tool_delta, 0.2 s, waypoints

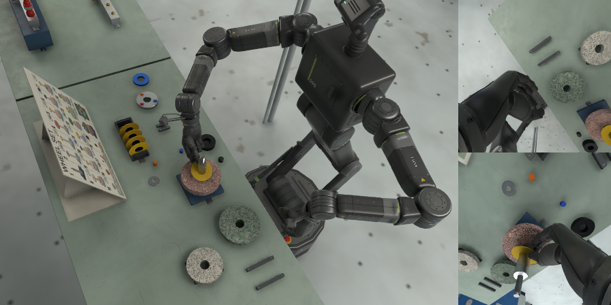R 34 1326 857, 45 45 -77, -27 89 37, 0, tips 15 41 125, 24 54 125, 6 53 126, -10 43 56, -22 42 51. L 320 1247 606, -43 65 62, -32 -76 57, 43, tips 15 -18 125, 21 -76 125, 4 -76 125, -12 -77 122, -28 -79 109. Base. Camera 2294, 9 82 56, 99 -11 0

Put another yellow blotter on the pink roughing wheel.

R500505503489500500500t500510497i499495498m499494497r500500500l500500500 L500500500500500500501t500500500i500500500m500500501r500500500l500500500 B500500500
